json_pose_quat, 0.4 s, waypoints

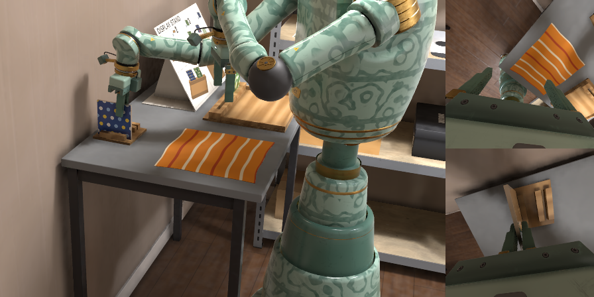R 577 -263 92, 11 -6 -99, -52 -85 -1, 10. L 348 22 255, 0 0 -100, 0 -100 0, 110. Base. Camera 728 1522 800, -23 -88 -42, -97 23 5
{"right": {"position": [0.577, -0.263, 0.092], "rotation": [0.015, 0.960, -0.271, 0.064], "gripper": 0.010}, "left": {"position": [0.348, 0.022, 0.255], "rotation": [0.000, -1.000, 0.000, 0.001], "gripper": 0.110}, "base": [0.000, 0.000, 0.000]}

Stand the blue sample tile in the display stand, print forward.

{"right": {"position": [0.577, -0.263, 0.098], "gripper": 0.000}, "left": {"position": [0.348, 0.027, 0.252], "rotation": [0.000, -1.000, 0.013, 0.001], "gripper": 0.097}}
